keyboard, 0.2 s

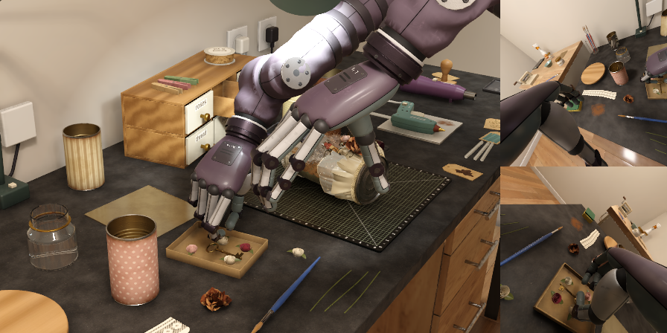R -31 543 910, -14 99 3, -43 -4 -90, 4, tips 17 27 122, 17 57 123, 6 35 80, -9 32 70, -22 32 63. L 90 343 678, 0 100 0, 98 0 18, 114, tips 15 24 137, 21 -109 141, 4 -109 141, -13 -110 136, -28 -111 118. Camera 583, 1 42 91, 100 -2 0

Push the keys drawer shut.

R> r7 w14 e2 z19 thumb -2 -16 3 index -2 17 1
